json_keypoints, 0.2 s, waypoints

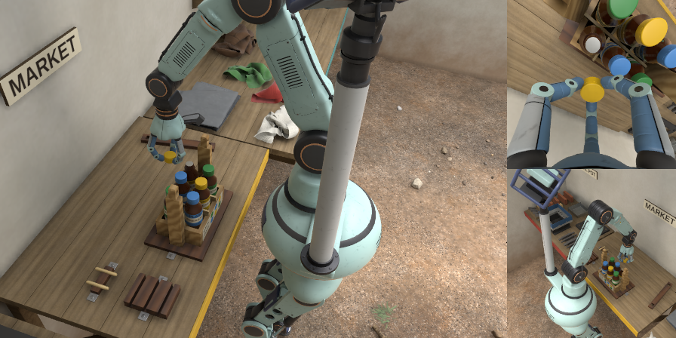R 404 -6 216, 0 1 -100, -8 100 1, 29, tips 0 -21 146, 20 12 146, -20 11 146. Base. Camera -21 805 1041, 15 -71 -69, -96 -28 8
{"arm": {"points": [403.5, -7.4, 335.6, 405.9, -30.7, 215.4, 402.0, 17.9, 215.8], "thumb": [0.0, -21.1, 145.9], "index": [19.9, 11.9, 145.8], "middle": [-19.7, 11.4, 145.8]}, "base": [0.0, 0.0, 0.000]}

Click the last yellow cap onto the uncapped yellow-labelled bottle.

{"arm": {"points": [372.0, -30.7, 340.6, 374.0, -47.1, 220.5, 368.6, -13.0, 220.7], "thumb": [0.0, -11.1, 141.6], "index": [6.8, 4.3, 139.5], "middle": [-6.5, 4.0, 139.5]}, "base": [0.2, 0.5, 0.000]}
